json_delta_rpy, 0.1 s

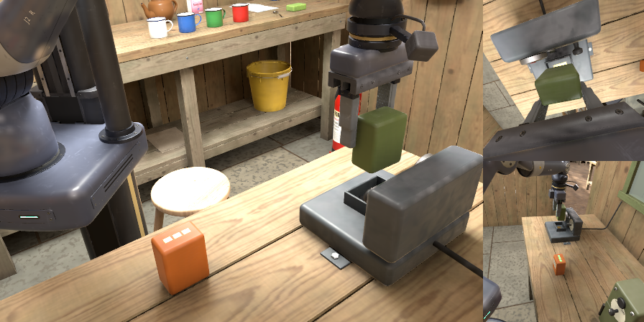R 105 627 150, -1 0 -100, 71 -70 -1, 60. Camera 634 562 405, -85 -19 -50, -18 98 -6

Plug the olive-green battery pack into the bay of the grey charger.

{"arm": {"position": {"x": -0.1, "y": 0.2, "z": -0.7}, "grip": 0.45}}
